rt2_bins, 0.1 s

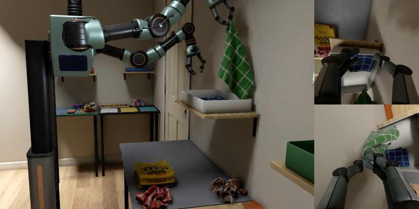R 733 -184 1555, 49 -16 -86, -81 26 -52, 0, tips 0 -4 144, 12 4 146, -12 4 147. L 712 128 1319, 22 -11 -97, 97 13 21, 31, tips 0 25 145, 12 -23 146, -12 -24 147. Base. Camera 149 -1364 1413, 21 96 -18, 98 -22 1

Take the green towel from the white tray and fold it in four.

0 126 129 129 128 127 128 255 128 128 128 128 128 128 128 128 128 126 129 129 128 127 128 192 128 128 128 128 128 128 128 128 128 108 132 129
